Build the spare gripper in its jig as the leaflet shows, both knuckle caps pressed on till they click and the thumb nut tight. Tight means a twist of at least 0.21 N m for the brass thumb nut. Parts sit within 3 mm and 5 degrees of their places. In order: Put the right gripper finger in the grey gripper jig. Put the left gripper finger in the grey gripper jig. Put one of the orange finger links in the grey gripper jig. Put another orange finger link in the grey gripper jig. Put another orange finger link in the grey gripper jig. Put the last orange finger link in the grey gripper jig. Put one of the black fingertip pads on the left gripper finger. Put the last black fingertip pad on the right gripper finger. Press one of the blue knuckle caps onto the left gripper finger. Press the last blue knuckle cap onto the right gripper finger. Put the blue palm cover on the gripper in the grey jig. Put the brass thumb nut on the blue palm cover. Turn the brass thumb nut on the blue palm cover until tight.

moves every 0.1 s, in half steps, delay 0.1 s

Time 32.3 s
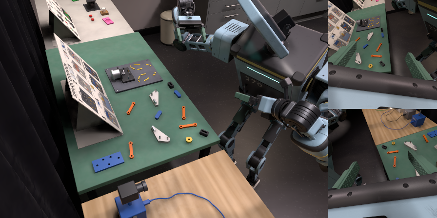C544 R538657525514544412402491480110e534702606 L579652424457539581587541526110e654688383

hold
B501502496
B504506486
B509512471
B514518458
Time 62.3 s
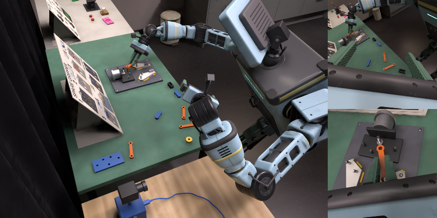C544 R458717561451568445425500566012e561687601 L535652433506539592588541477110e578688359

R500500500
hold
R502502499
R501506497501502502500
R501510497
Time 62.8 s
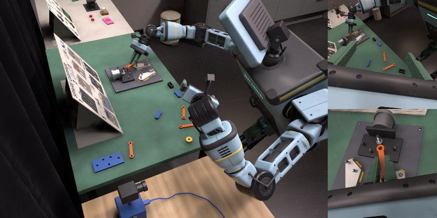C544 R458717561451568445425500566012e561687601 L535652433506539592588541477110e578688359

R502512499502500499500
R501512502
R500512500
R500512500
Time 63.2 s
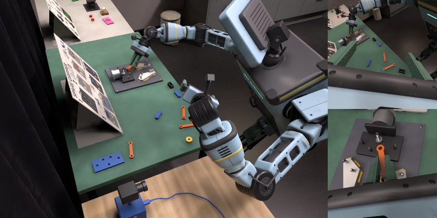C544 R458719561451569446425499567012e562687602 L535652433506539592588541477110e578688359

R500512500
R500512500
R500512500
R500512500
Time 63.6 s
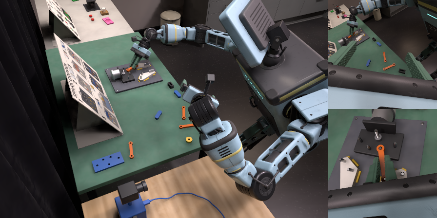C544 R458722561451568446425499567012e562688602 L535652433506539592588541477110e578688359

R500508500
Re501494502
R500504500
hold
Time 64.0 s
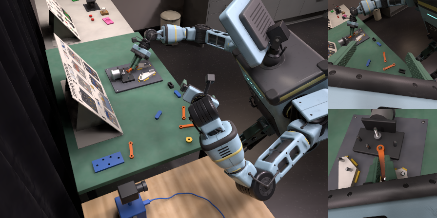C544 R458723561451568446425499567012e562688602 L535652433506539592588541477110e578688359

hold
R500500500
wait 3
R500502500500500500540 L512516475495488496500
R500502500500500500540 L524534448488476491500
R500502500500500500540 L535550422483466484500
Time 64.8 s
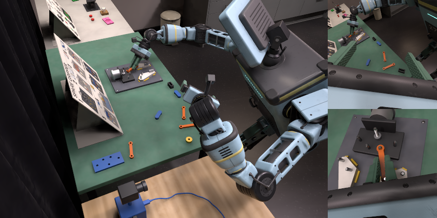C544 R458723561451568446425499567012e562688602 L536653431503540591589540479110e580689357

R499496498500500500540 L539560408480458479500
R500480500500500500540 L544568404480456476500
R502458495500500500540 L545572403482456476500
R503442471500504500530 L543574406485458476500
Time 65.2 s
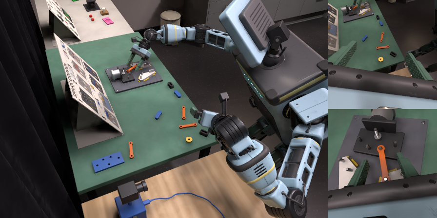C544 R458722561451568446425499567070e562687602 L544666412484553583597525503110e602691341

R504440444500508500500 L542578409487460475500
R505454413500512500500 L543580411489460476500
R509470391498514501500 L543578415492462477500
R510484379498516501500 L535562434494470481500
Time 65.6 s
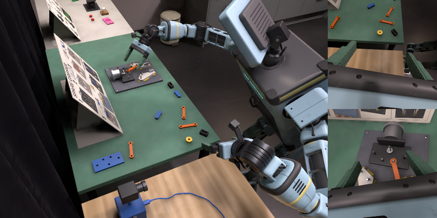C544 R459710550448568449429499571100e560685601 L553683392470565570594509532110e632687331

R509490377498518501500 L523542454496478484500
R509496377498518501500 L510522476
R510498379498516501500
R510498376500516500500e446510438 L501500497
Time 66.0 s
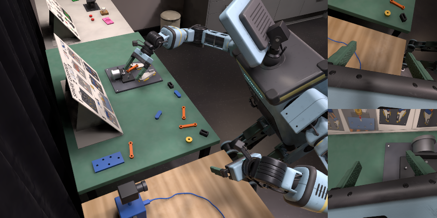C544 R461707523441567455439499579100e553686595 L558693382466570563588500547110e649674330

R510498376500518500500e443508428
R510498379498518501500
R510500379498516501500
R510500376500516500500
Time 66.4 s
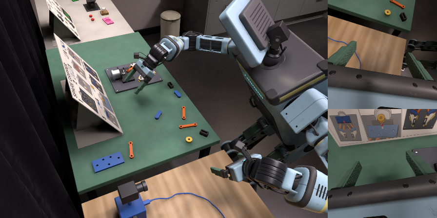C544 R463706496435566463449499586100e541689580 L559693381467571563588500547110e650674330

R511502378500518500500
R510504379498518501500
R510504379499516503500e471496384
R511504378501516502500
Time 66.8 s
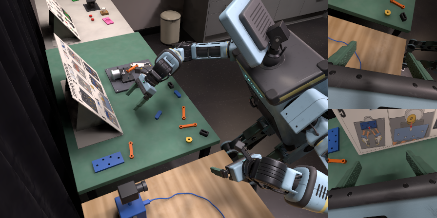C544 R466707469431566471461500592100e531692555 L559693381467571562588500547110e650674330

R512506380501516502500 L500500500500498500500
R513510377498516501500
R512518380498516501500e509472373 L500500500500500500500
R512532387501516502500e517454380
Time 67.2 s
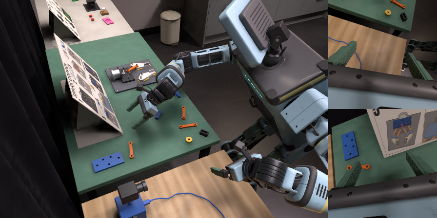C544 R468708442427565479473500596100e529690527 L559693381466571562588500548110e650673330

R509546399501514502500e527462386
R507552433498510501500e526488418
R503550469e516504462
R500532491
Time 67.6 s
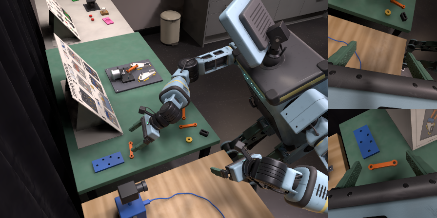C544 R471717421424564487483499599100e534683503 L559693381466571562588500548110e650674330

R499512498500500500500
R500502500
hold
hold
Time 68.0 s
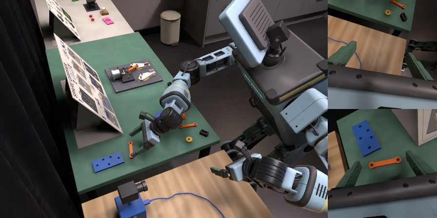C544 R471721420424564487483500599100e535684501 L559693381466571562588500548110e650674330

hold
R493518499
R487536500e504506495
R486538499e505500493
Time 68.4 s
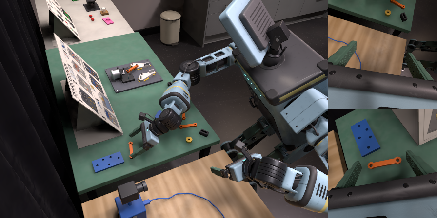C544 R470724420424564487483500599100e535685501 L559693381466571562588500548110e650674330

R488526499e505502493
R495514498e504506495
Re502504499
R500502500
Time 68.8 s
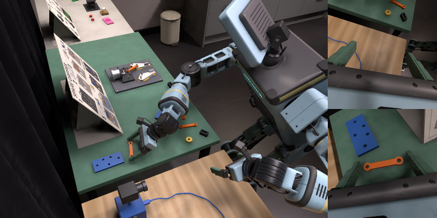C544 R468728420424564487483500599100e536685499 L559693381466571562588500548110e650674330

hold
R500500500500500500460
R500500500500500500460
R500500500500500500460
R500500500500500500490
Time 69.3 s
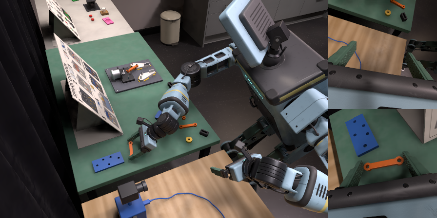C544 R468728420424564487483500599087e536685499 L559693381466571562588500548110e650674330

R500498500500500500490
R500484500500500500490
R501466502
R501438511500502500500
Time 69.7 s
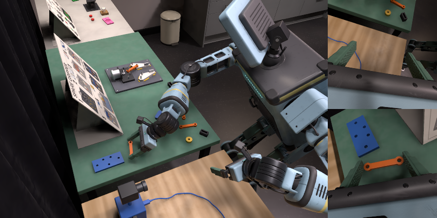C544 R468726420424564487483500599087e536685500 L559693381466571562588500548110e650674330

R502416524500506500500
R505410552500510500500
R508418582500514500500
R510444606500518500500
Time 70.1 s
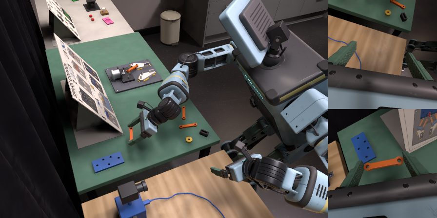C544 R469709428423564491488500599087e532677506 L559693381466571562588500548110e650674330

R511466621500520500500e476476595
R512484628502522499500
R512492628501522497500
R509498629502522499500
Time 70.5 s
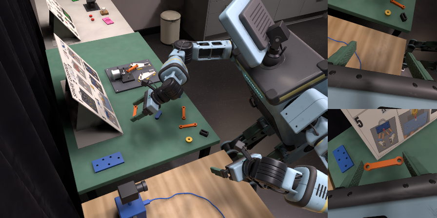C544 R471702454423564502503500600087e527672527 L559693381466571562588500548110e650674330

R505498631502522499500
R501500632500524500500
R498500631500524500500e514498590
R495502630502522499500e520496587
